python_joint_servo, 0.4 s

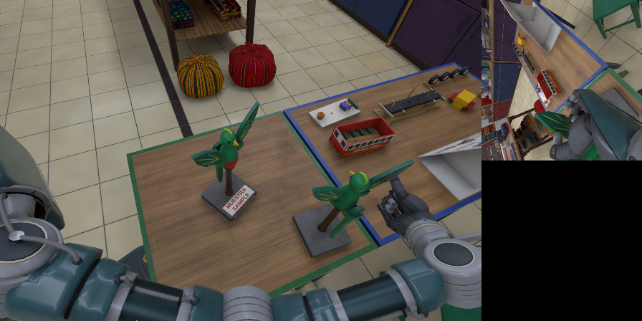R joints 56 50 -9 50 90 -82 78, 676 -427 287, 43 90 -1, 51 -25 -82, 31, tips 16 16 107, 16 78 107, 6 44 74, -10 39 64, -21 39 58. Torso joints 704. Base. Camera 233 -422 748, 39 42 -81, 76 -65 3
arm.servo_j([0.975, 0.869, -0.165, 0.875, 1.568, -1.423, 1.357])
arm.gripper.move(0.031)
arm.move_thumb(0.016, 0.016, 0.107)
arm.move_index(0.016, 0.078, 0.107)
arm.move_middle(0.006, 0.044, 0.074)
arm.move_ring(-0.010, 0.039, 0.064)
arm.move_little(-0.021, 0.039, 0.058)
torso.move(0.704)
base.move(0.000, 0.000, 0.000)

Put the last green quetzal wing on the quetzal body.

arm.servo_j([0.989, 0.940, -0.133, 0.863, 1.594, -1.503, 1.344])
arm.gripper.move(0.030)
arm.move_thumb(0.015, 0.016, 0.107)
arm.move_index(0.016, 0.079, 0.107)
arm.move_middle(0.006, 0.044, 0.073)
arm.move_ring(-0.010, 0.040, 0.066)
arm.move_little(-0.021, 0.039, 0.060)
